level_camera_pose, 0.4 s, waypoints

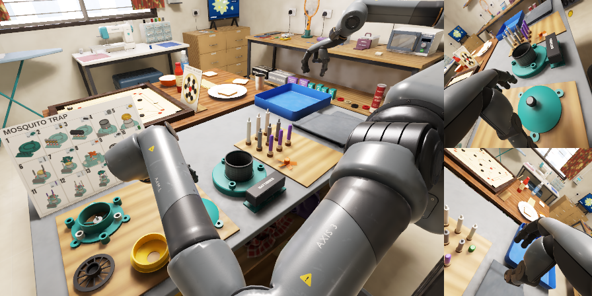R 360 295 981, 0 100 0, -60 0 80, 56, tips 16 10 123, 27 83 124, 6 83 125, -13 40 66. L -130 456 464, 2 100 0, -35 1 -94, 96, tips 16 22 117, 30 -115 119, 6 -116 120, -19 -116 116. Base. Camera 598, -2 55 83, 100 4 0
R590574495500600500440500580056t500500500i500500500m500500500r500500500 L467614366502600500465501406096t500500500i500500500m500500500r500500500 B500500500

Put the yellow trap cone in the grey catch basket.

Ri500501500m500501500r500501499 L453622347501600499462500407096t500501500i500500499m500499499
